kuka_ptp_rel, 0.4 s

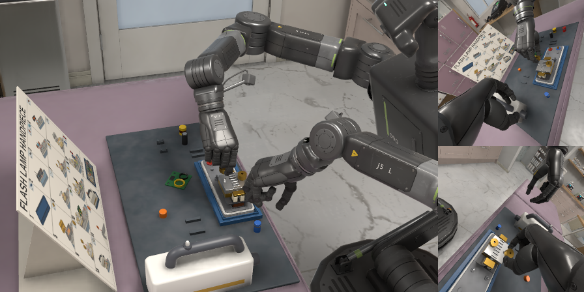R joints 116 41 -88 92 120 -68 -42, 544 -98 119, -1 -1 -100, -1 100 -1, 7, tips 15 31 124, 15 62 125, 7 45 63, -10 41 57, -22 41 51. L joints 145 46 -110 115 97 -53 30, 524 105 182, 0 0 -100, -77 64 0, 24, tips 15 -27 124, 24 -66 125, 7 -66 125, -10 -40 66, -22 -39 59. Torso joints 94. Camera 922 867 950, -28 -75 -60, -94 33 3

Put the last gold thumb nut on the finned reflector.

R: PTP_REL {A1 -0.23, A2 -0.87, A3 -0.25, A4 -0.01, A5 -0.63, A6 0.98, A7 1.07}
R: GRIP(0.0)
R: SET_thumb({thumb_x -0.5, thumb_y -7.4, thumb_z 2.4})
R: SET_index({index_x -1.6, index_y 7.1, index_z 2.7})
R: SET_ring({ring_x -0.2, ring_y 1.1, ring_z -0.9})
L: PTP_REL {A1 -0.20, A2 0.01, A3 -0.12, A4 -0.02, A5 -0.13, A6 0.16, A7 -0.03}
L: GRIP(24.1)
